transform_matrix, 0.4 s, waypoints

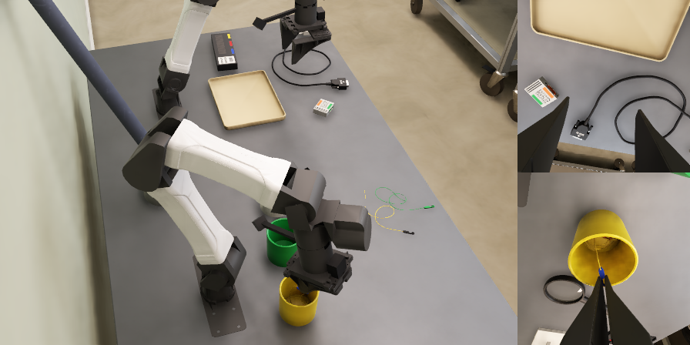R 204 -397 95, 15 -19 -97, 78 62 0, 4. L 398 293 124, 3 -2 -100, -1 100 -2, 75. Camera -31 -917 977, 19 67 -72, 96 -27 0
right matrix: -0.605 0.782 0.152 0.204 0.758 0.624 -0.193 -0.397 -0.246 -0.001 -0.969 0.095; gripper: 0.004
left matrix: -0.999 -0.013 0.029 0.398 -0.013 1.000 -0.021 0.293 -0.029 -0.021 -0.999 0.124; gripper: 0.075

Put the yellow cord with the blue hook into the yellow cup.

right matrix: -0.605 0.788 0.113 0.193 0.771 0.615 -0.165 -0.386 -0.200 -0.012 -0.980 0.047; gripper: 0.000
left matrix: -1.000 -0.012 0.029 0.398 -0.013 1.000 -0.021 0.293 -0.029 -0.022 -0.999 0.124
